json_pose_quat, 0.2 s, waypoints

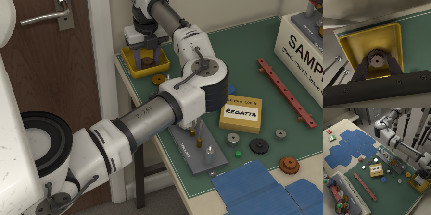R 608 446 17, 0 -1 -100, 100 -3 1, 43. Base. Camera 246 -487 908, 27 62 -74, 92 -39 1
{"arm": {"position": [0.608, 0.446, 0.017], "rotation": [0.005, 0.716, 0.698, -0.001], "gripper": 0.043}, "base": [0.000, 0.000, 0.000]}

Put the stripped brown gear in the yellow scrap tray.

{"arm": {"position": [0.608, 0.446, 0.015], "gripper": 0.055}}
